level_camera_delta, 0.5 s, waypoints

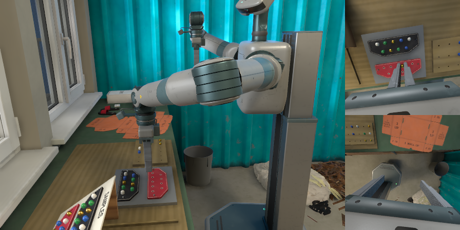R 127 200 1496, 0 100 0, 10 0 99, 128. L -97 460 874, 0 100 1, -7 -1 100, 11. Base. Camera 537, -1 29 96, 100 3 0

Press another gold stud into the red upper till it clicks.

R500500500 L518513418499500500489 B500500500
